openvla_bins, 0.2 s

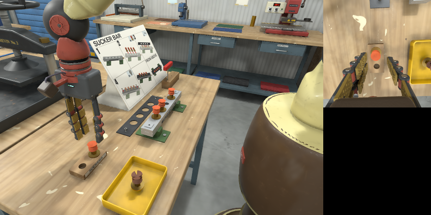R -193 67 535, -3 85 53, 92 22 -31, 46. Camera 445, 2 -85 -53

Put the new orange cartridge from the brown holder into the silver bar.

127 131 131 128 128 128 89
